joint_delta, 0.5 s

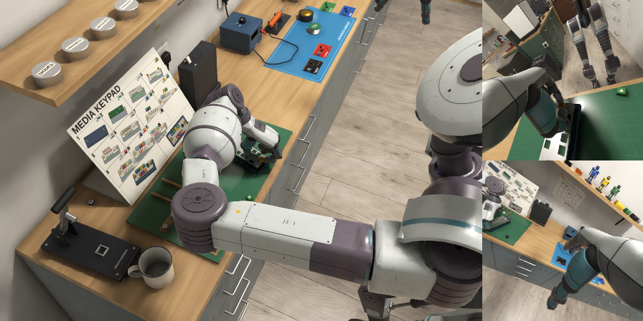R joints 102 132 -47 130 112 -70 12, 326 -561 405, 0 0 -100, 100 -9 0, 119, tips 21 -14 152, 30 130 154, 6 130 155. L joints 111 14 -97 87 122 -81 -92, 579 -139 38, 0 0 -100, 94 33 0, 5, tips 25 -38 133, 27 -73 136, 9 -54 93. Torso joints 439. Camera 262 696 1097, 27 -58 -77, -90 -43 1

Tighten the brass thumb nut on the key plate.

R500500498500499501500500t500500500i500500500 L503490494489503480465495t502482493i503515492m500500493 T501
